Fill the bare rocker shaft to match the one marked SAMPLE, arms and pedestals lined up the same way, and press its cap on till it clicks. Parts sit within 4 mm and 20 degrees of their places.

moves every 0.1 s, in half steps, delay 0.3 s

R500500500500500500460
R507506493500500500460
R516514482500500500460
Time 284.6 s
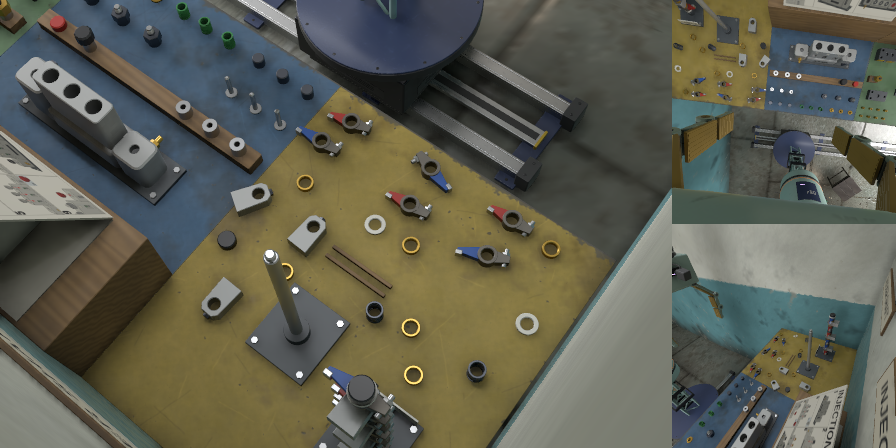C566 R451690454500600500422500563176e485539546

R534528463499496499460
R552542444497490497460
R561554431496482496460
R565558427494476495460
R565558427491470492460
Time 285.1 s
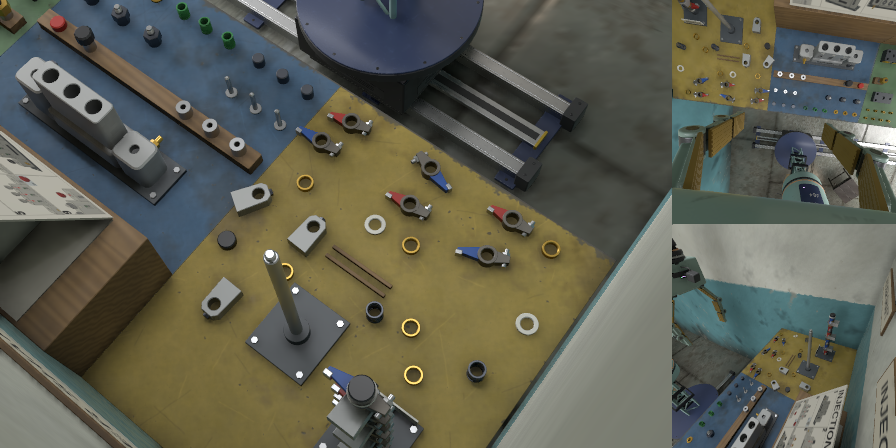C566 R457695447501600499421501561136e485542539

R567556425488468492460
R567558425487466491460
R567556425487468491467
R565556427484468491500
R565558427484466491500
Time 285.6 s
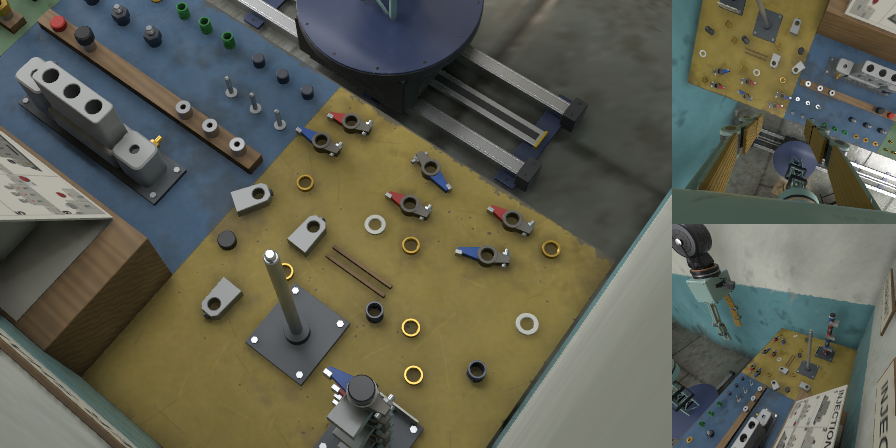C566 R476712427507600496407508536061e488551521

R567558425484466491500
R565558424484468493500
R567558425484468493500
R565556427481466494500
R565558427481466494500
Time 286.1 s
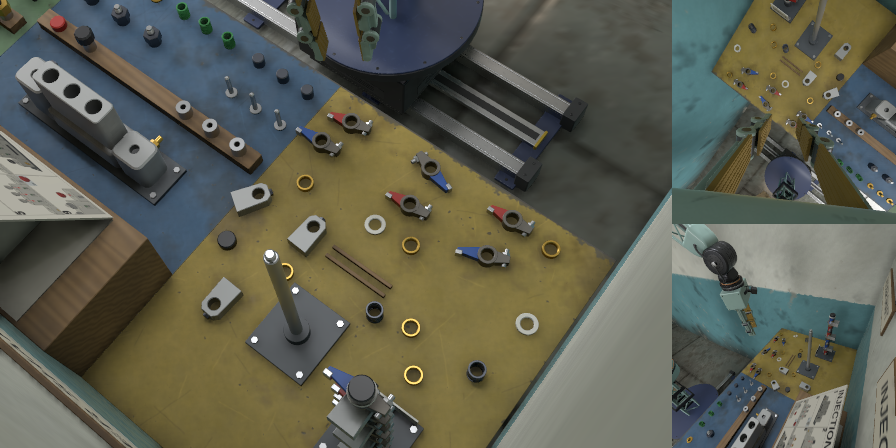C566 R491725410514599490402515509050e491562504

R567556425481468494500
R567556425481468494500
R565558424481468494500
R565558424480468495500
R567556425480470495500
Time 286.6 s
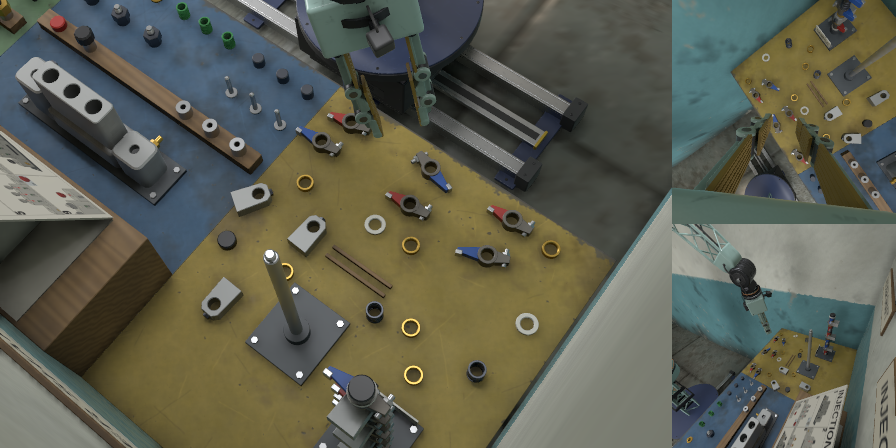C566 R508740391521596484404517478050e497575488

R567556425479470497500
R565558427479470497500
R567558425479470497500
R567556425479472497500
R565556424476472497500
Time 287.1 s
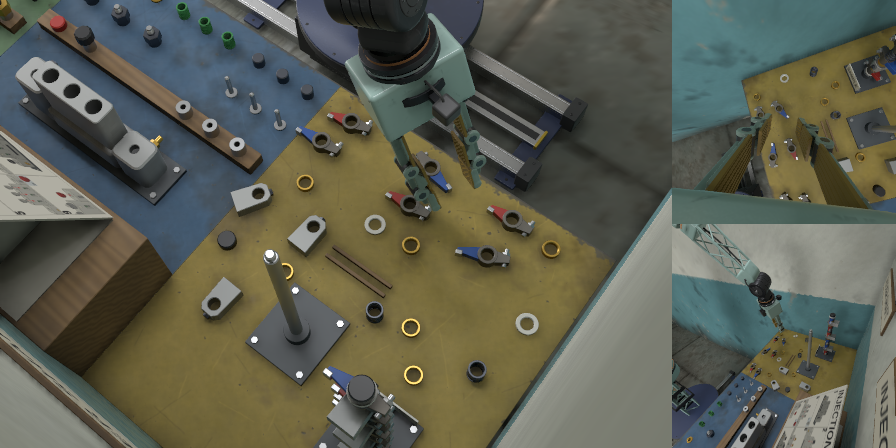C566 R527756371529593479416514448050e503591473

R565556424476474497500
R565558424477476498500
R564560426479478497500
R559564434481482496500
R549568444486490498500
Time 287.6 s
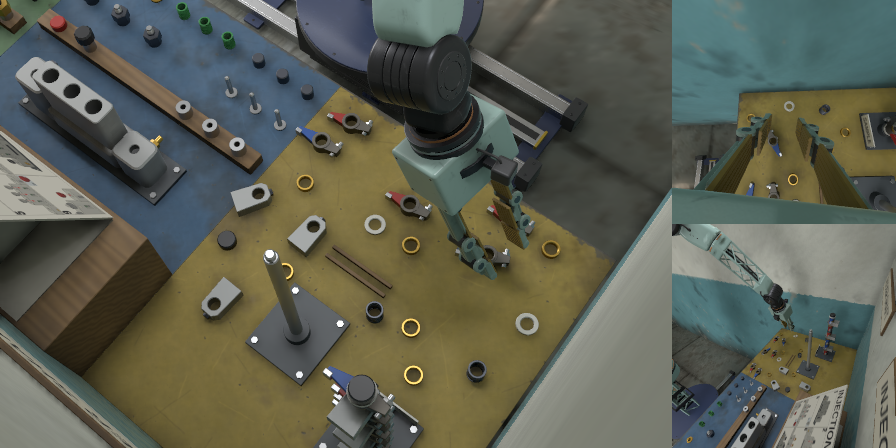C566 R542770354535590473430506429050e510611460

R533558462489496498500
R518542478491498497500
R505522491
R501508496
hold
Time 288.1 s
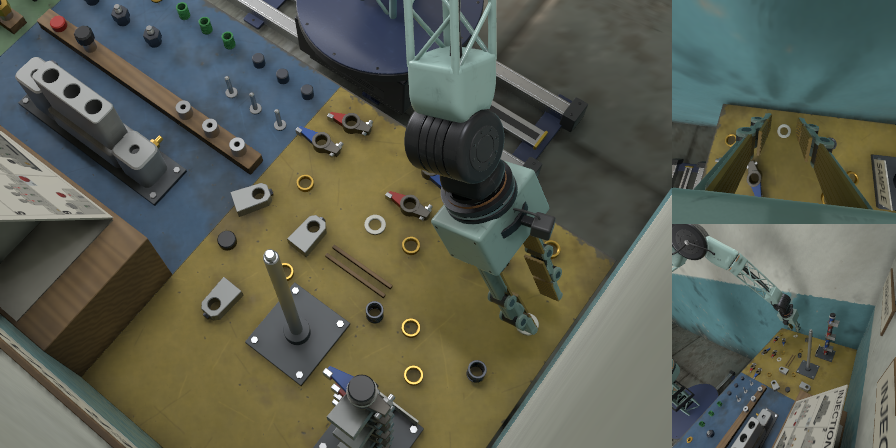C566 R552785342538587470437501422050e515628452

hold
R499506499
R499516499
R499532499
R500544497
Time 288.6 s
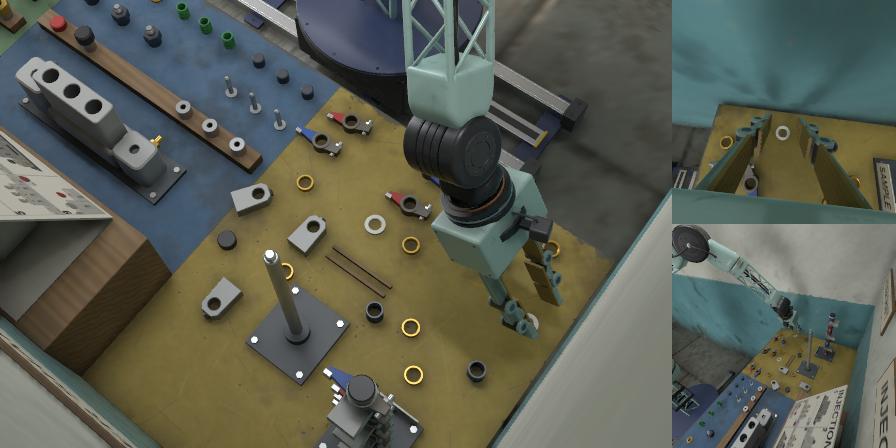C566 R553786342539587469437500422050e514629451

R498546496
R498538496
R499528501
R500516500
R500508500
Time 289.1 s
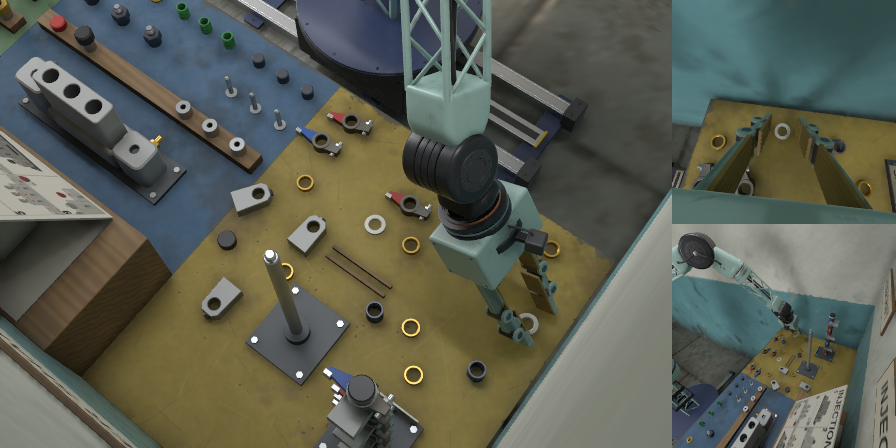C566 R552796341539587469437500422050e514637448

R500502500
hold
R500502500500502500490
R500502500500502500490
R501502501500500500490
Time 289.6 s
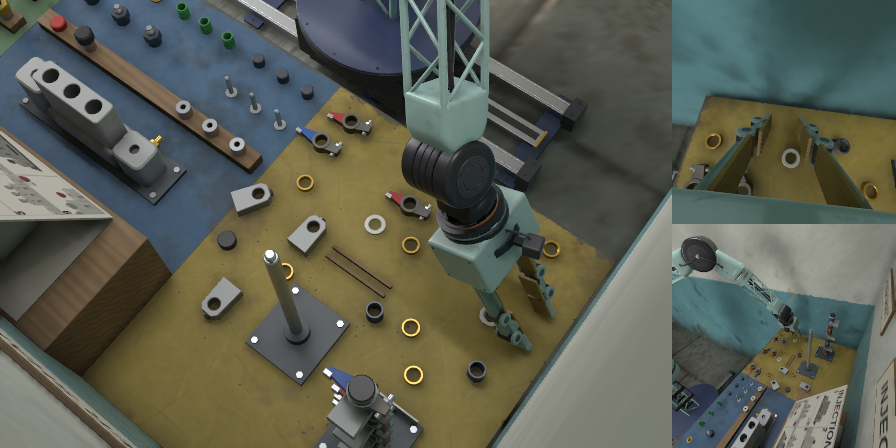C566 R552798341539587468437500422050e514638448

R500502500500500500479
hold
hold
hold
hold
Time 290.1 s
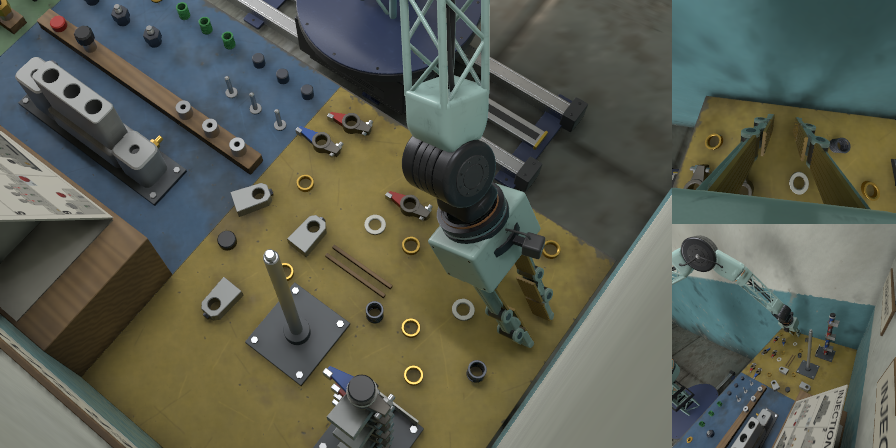C566 R552798341539586468437500423035e514638448

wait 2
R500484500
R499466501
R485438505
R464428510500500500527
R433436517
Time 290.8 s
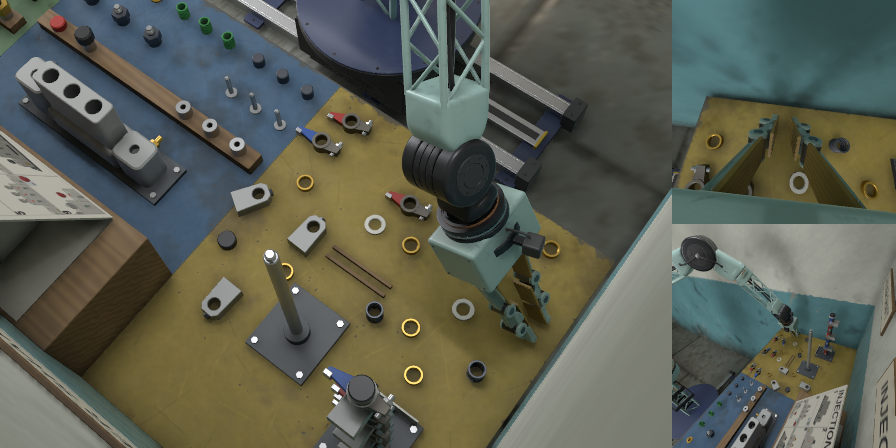C566 R552795341539586468436500423023e514636449

R412458522
R409486522
R420506521
R450520513
R475524507
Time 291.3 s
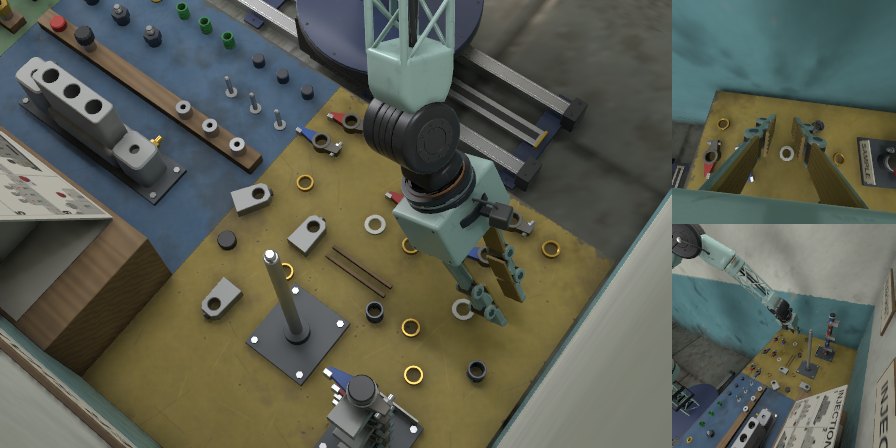C566 R536783346539586467436499423047e504623454

hold
R499508501
hold
hold
R500508500
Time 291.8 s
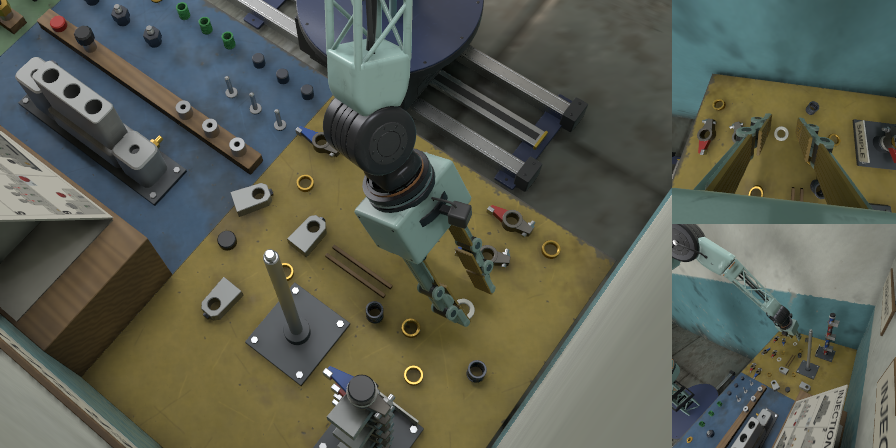C566 R529786347539586468437500423050e499625453

R500516500
R500532500
R500542500
R500544503
R499540501500500500500
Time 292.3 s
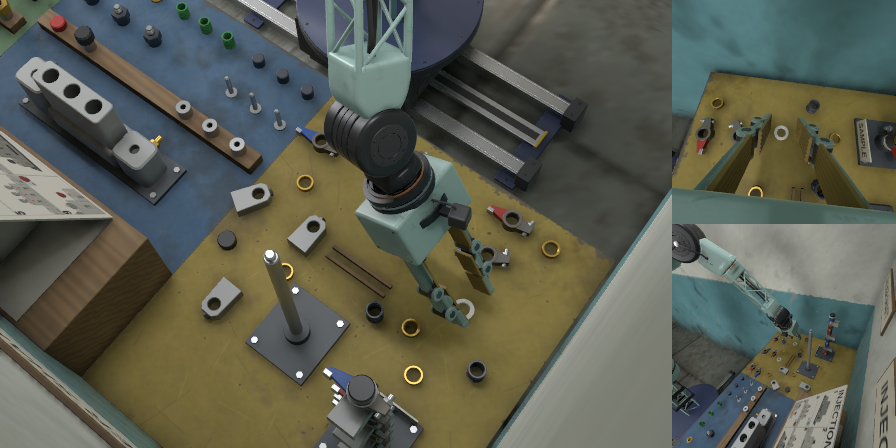C566 R529790348539586468437500423050e499628452

R499528501
R499516499
R500506500
hold
hold
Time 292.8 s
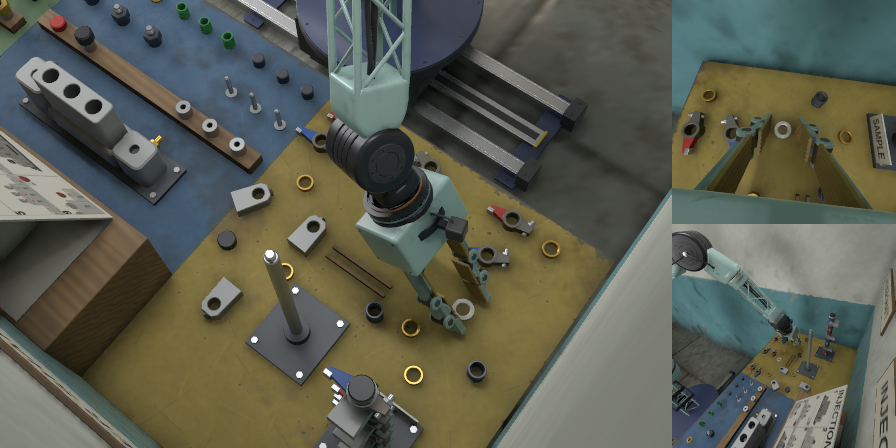C566 R529798348539586468437500423050e499634449

R500502500500500500490
R500502500500500500490
R500502500500500500490
R500504500500500500490
R500502500500500500490
R500502500500500500490
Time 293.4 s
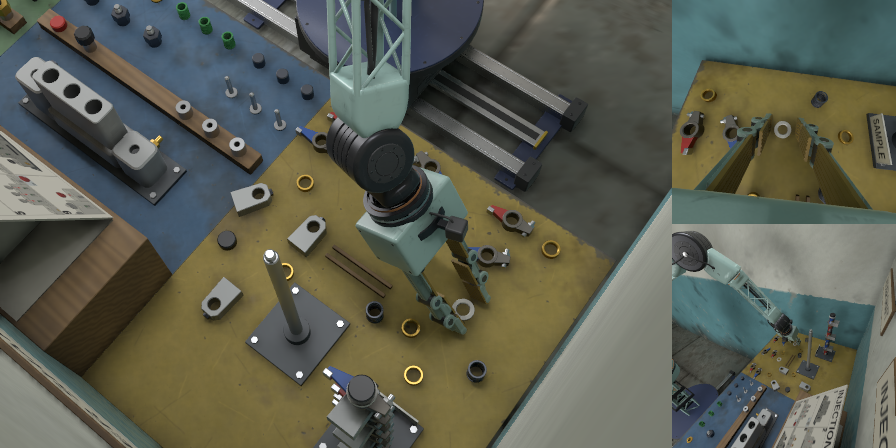C566 R529798348539586468437500423040e499634449

R500502500501500501490
R500502500500500500490
hold
R500502500500500500500
hold
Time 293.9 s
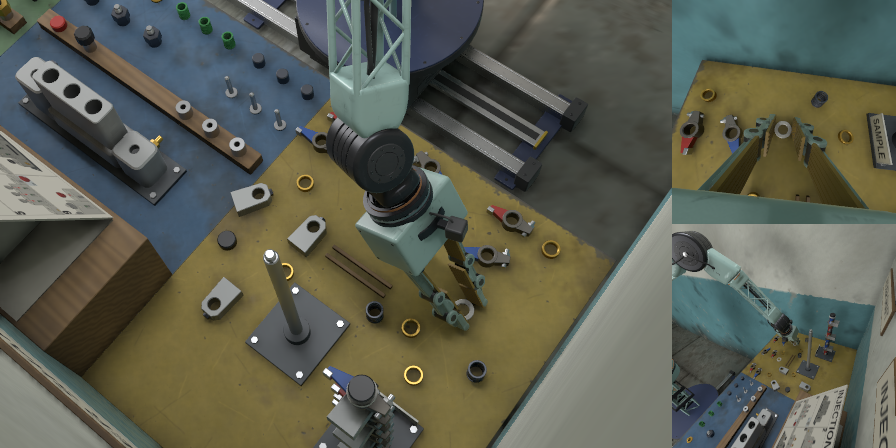C566 R529798348539587469437500423033e499634449

hold
R501484499
R500462500
R492426500
R482404499500502500500
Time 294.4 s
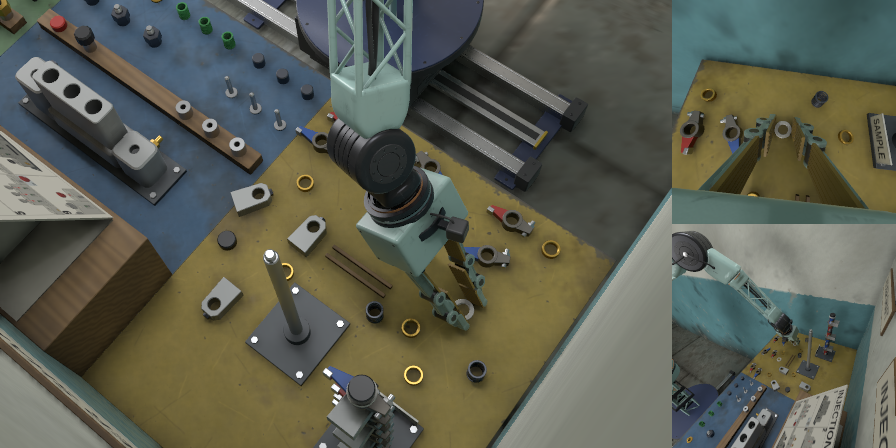C566 R529798348539586468437500423033e499633449

R465394497503506500500
R452396493503508500500
R440400491503508500500
R437402491501508499500
R436404492500508500500
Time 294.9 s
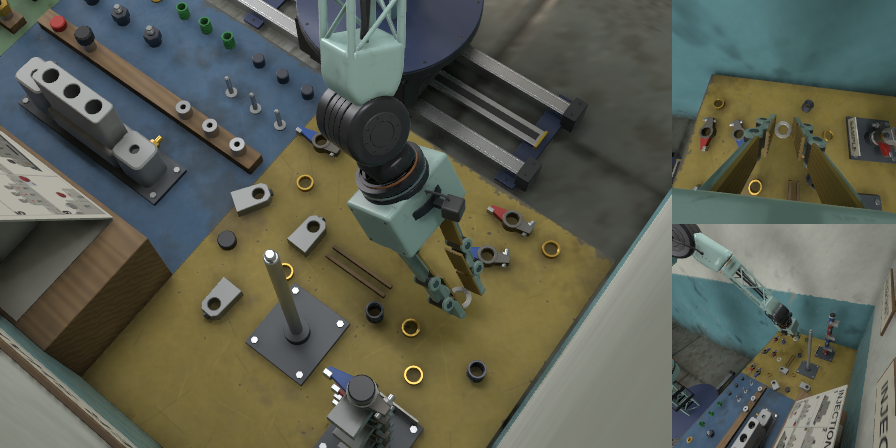C566 R524778347537586466434499425033e496617457

R436404492500508500500
R437402491501508501500
R436402492503510500500
R437402491501510501500
R437402491500508500500
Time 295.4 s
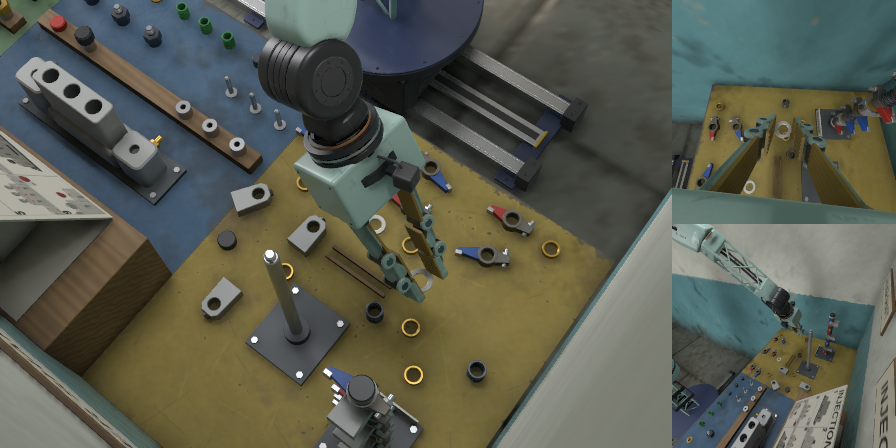C566 R508753345535586463429499430033e488602466

R437404491500508500500
R436404490500508500500
R432408491500510500500
R427416490500510500500
R419440490500508500500
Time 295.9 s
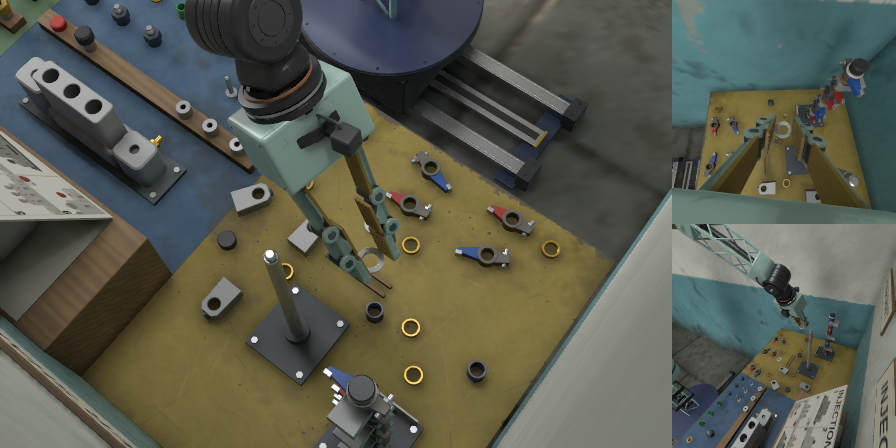C566 R491727343532586461423500436033e481591475

R418464489
R435490491500502500500
R457502493
R480506495
hold
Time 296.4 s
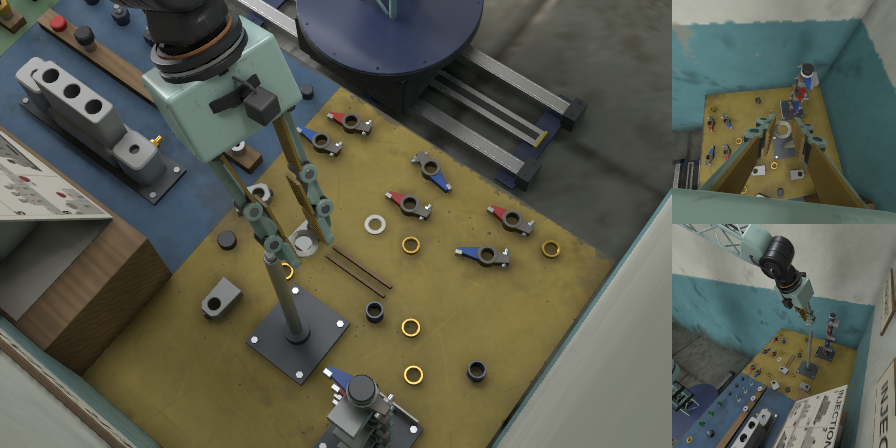C566 R472711341530587460419500441033e473589479

hold
hold
R494506500
R489512500
R489516500
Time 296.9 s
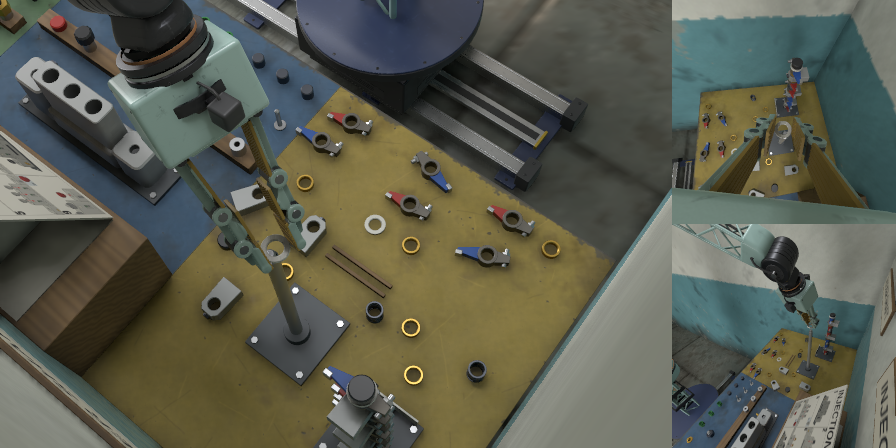C566 R468712340529587459419500441033e471590478

R493518499
R497518500
R500518500
R500518500
R500518500
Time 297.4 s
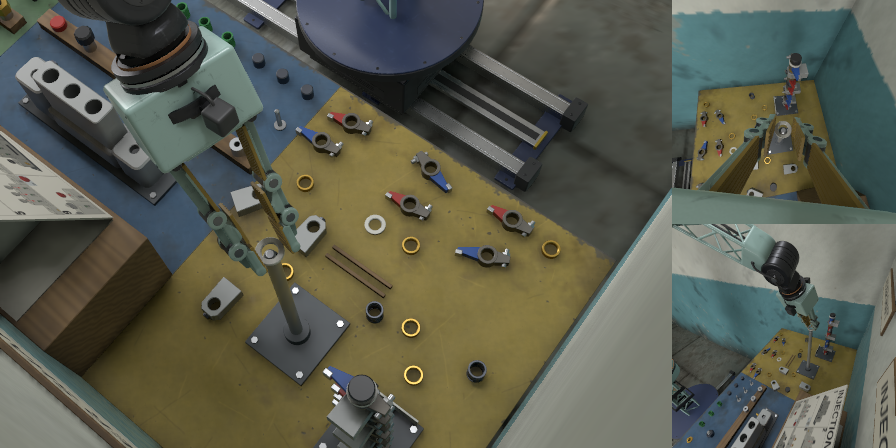C566 R466715340529587460419500441033e470592477

R500522500
R500524500
R500540500
R501558499
R501572499
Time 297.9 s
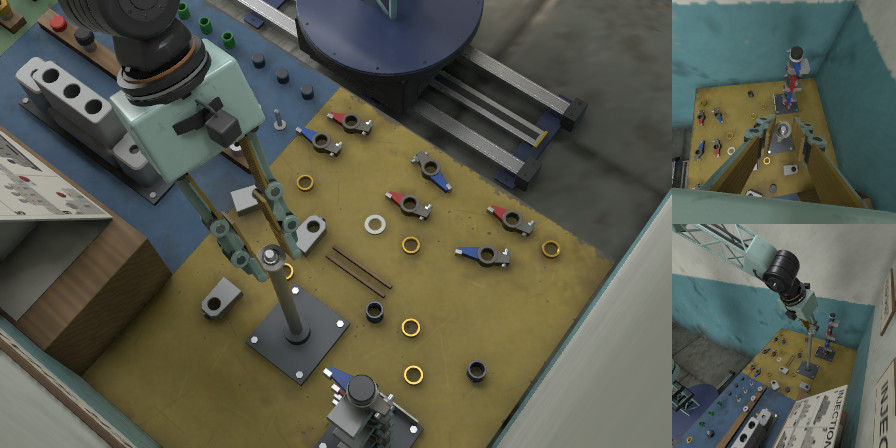C566 R466720340529587460419500441033e470594476

R500576500
R501578501
R500580500
R500578500
R501580499
